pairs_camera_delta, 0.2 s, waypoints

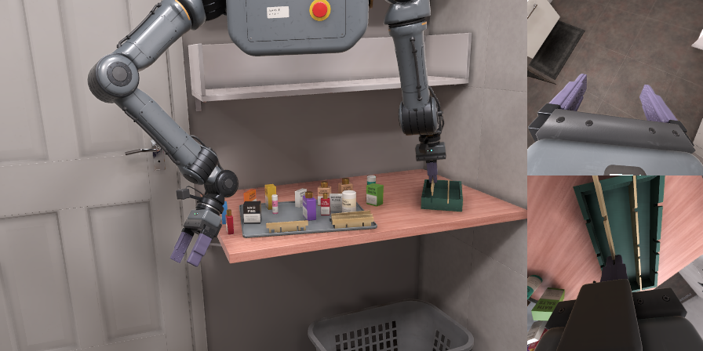R 586 11 1669, 17 95 24, 92 -6 -38, 3. L -190 201 1169, -39 86 -32, -54 7 84, 94. Base. Camera 536, -4 -97 -25

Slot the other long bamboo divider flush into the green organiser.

R: position x=-1 y=+6 z=+2 grip=-3 | L: position x=+0 y=+0 z=+0
